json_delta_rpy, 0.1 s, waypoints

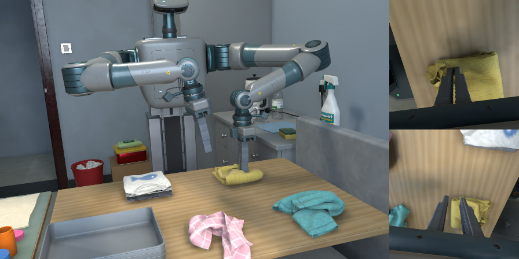R 580 15 154, -1 18 -98, -100 -5 0, 26. L 467 182 23, 1 0 -100, 100 5 1, 5. Base. Camera 1679 -245 478, -95 20 -23, 21 98 -5

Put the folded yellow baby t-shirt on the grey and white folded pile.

{"right": {"position": {"x": 0.1, "y": 0.6, "z": 0.0}, "rotation": {"roll": 0.1, "pitch": -0.5, "yaw": 0.4}}, "left": {"position": {"x": -7.1, "y": 1.5, "z": 11.1}, "rotation": {"roll": -0.5, "pitch": 0.2, "yaw": 0.0}, "grip": 0.06}, "base": {"forward": -0.4, "left": -0.2, "turn_left": 0.0}}
